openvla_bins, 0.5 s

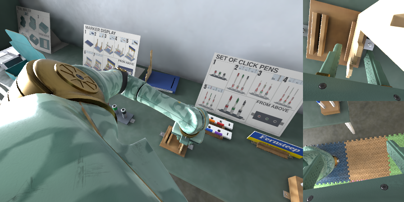R 545 374 56, 16 30 94, 93 28 -25, 110. L 144 168 611, 7 53 84, 89 34 -29, 40. Base. Head 57 49. Camera 633, 0 -66 -75

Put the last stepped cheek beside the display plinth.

128 128 128 128 128 128 255 129 131 133 129 129 129 1 128 128 128 128 128
